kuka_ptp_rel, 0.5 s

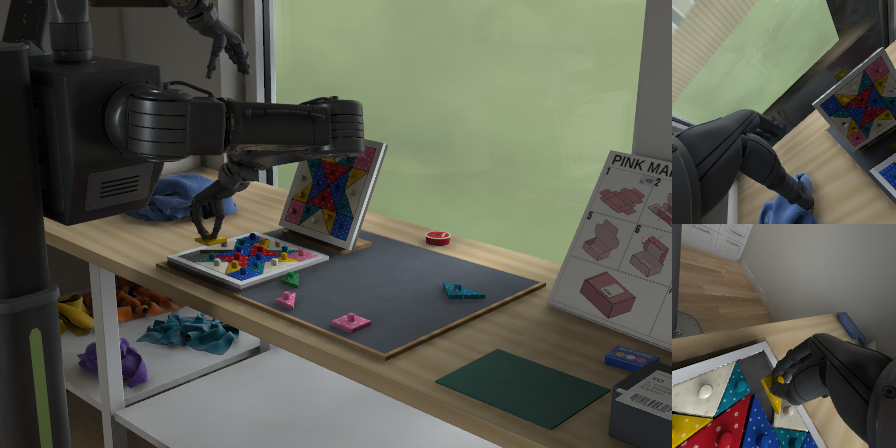R joints 84 16 -106 100 107 -44 -45, 370 89 69, 0 0 -100, -44 90 0, 5, tips 13 29 104, 21 46 106, 5 47 105, -9 35 48, -18 34 44. L joints 139 50 -121 108 91 -67 56, 529 211 364, 0 0 -100, -100 0 0, 81, tips 13 10 103, 18 -89 104, 3 -90 105, -11 -90 102, -24 -88 86. Torso joints 671. Base. Camera -680 -1322 624, 68 68 -29, 71 -71 0

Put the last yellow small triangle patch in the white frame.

R: PTP_REL {A1 -0.47, A2 -0.09, A3 0.40, A4 -0.45, A5 0.39, A6 -0.39, A7 -0.86}
R: GRIP(0.0)
L: PTP_REL {A1 -0.01, A2 0.05, A3 -0.01, A4 -0.02, A5 0.00, A6 0.02, A7 -0.06}
